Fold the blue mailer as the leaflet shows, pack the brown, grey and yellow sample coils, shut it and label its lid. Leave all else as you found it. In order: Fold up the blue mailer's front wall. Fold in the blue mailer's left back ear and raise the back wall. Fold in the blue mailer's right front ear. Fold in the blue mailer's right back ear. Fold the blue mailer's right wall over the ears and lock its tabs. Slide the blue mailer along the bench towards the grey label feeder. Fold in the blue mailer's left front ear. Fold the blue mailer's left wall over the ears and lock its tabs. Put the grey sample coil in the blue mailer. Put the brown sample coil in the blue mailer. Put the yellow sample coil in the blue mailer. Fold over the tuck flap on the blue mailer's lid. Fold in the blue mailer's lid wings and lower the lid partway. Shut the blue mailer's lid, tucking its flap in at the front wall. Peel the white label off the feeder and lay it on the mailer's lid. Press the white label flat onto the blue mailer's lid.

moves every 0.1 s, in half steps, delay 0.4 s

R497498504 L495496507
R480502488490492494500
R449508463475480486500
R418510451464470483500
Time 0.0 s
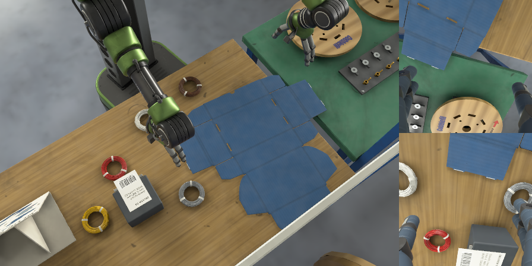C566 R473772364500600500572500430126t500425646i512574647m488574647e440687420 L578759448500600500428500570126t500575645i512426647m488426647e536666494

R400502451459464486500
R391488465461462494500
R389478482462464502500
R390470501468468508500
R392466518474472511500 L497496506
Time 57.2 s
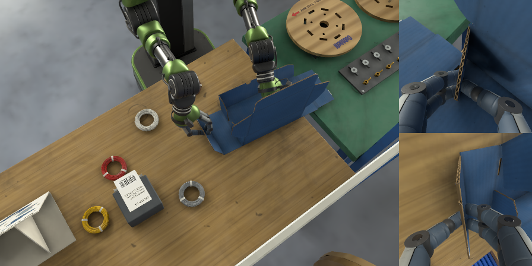C566 R505792386553584492579454541000t500492645i512506646m488506646e451751473 L579799412562573471457500410000t500500641i512487646m488486645e536754528

R536448517483500532500
R543446522482500534500
R549450524482500534500
R551458525484500533500
R551468525485500531500
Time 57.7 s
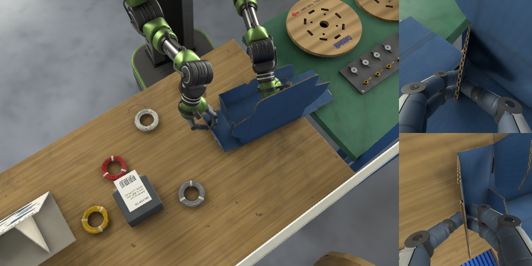C566 R509784388541590485584469544000t500492644i512506646m488507646e455750474 L579799412562573471457500410000t500500641i512487645m488486645e536754528

R549474524487500527500
R545480521487500523500
R531488515492500515500
hold
hold
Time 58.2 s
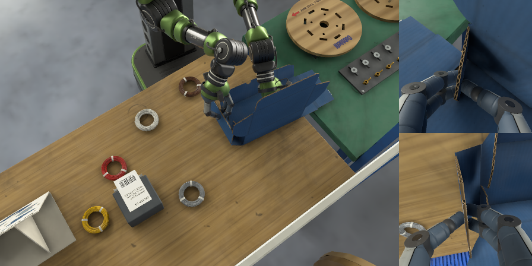C566 R520774394515595472589500546000t500492644i512506646m488507646e468746475 L579799412562573471457500410000t500500641i512487646m488486645e536754528

hold
R493506495503500496500t500512494i500488494m500490495
R480504488503498494500t500504498i500496498m500497498
R465486476501492493500t500499500i500501500m500501500
R452464464496484493500t500498500i500502500m500502500
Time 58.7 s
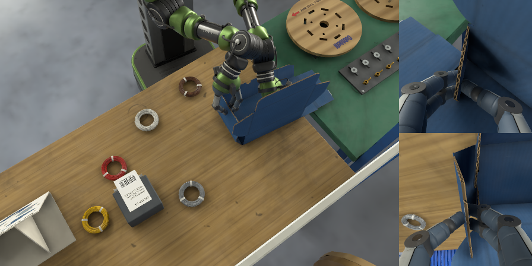C566 R524773396509594468588507546000t500492644i512506646m488507646e472744476 L579799412562573471457500410000t500500641i512487646m488486645e536754528

R440456450490470494500t500497500i500502500m500503500
R433460441486458491500t500496500i500503500m500504500
R429470433484450490500t500488500i500513500m500512500
R428480432482448491500t500480501i500521500m500520501
R427498434482448491500t500474501i500526500m500526501
